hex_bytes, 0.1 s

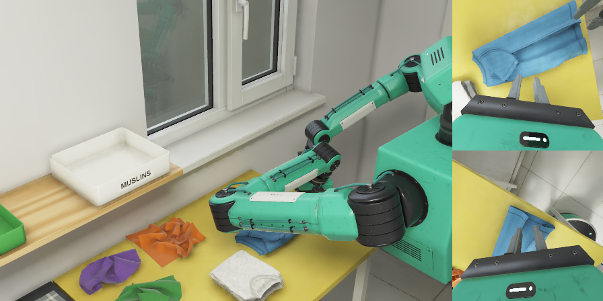R 281 1054 1619, -8 100 4, 99 8 -9, 24. L 242 1027 1457, -24 96 15, 94 18 30, 26. Base. Camera 1907, 0 49 87, 100 0 0

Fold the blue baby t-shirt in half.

8137F57F67E97D3745C7082284C7EA7D5801781C44800800800
